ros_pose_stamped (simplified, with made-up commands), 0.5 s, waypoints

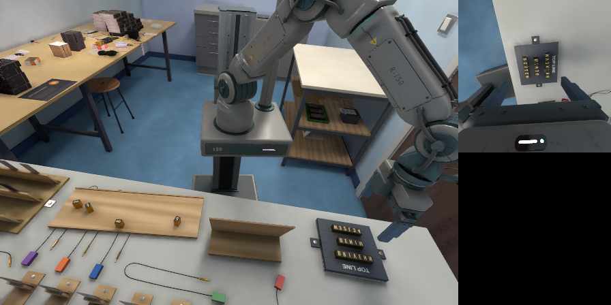R 530 292 959, 0 -2 -100, 98 -21 1, 110. Base. Camera 793 -91 1381, -74 8 -66, 5 100 6
pose: {position: {x: 0.5295, y: 0.2920, z: 0.9591}, orientation: {x: 0.777, y: 0.629, z: -0.005, w: 0.010}}
gripper: {position: 0.1099}
base: {forward: 0.0000, left: 0.0000, turn_left: 0.000}

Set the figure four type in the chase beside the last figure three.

pose: {position: {x: 0.5313, y: 0.2880, z: 0.9701}, orientation: {x: 0.777, y: 0.629, z: 0.004, w: 0.002}}
gripper: {position: 0.1100}
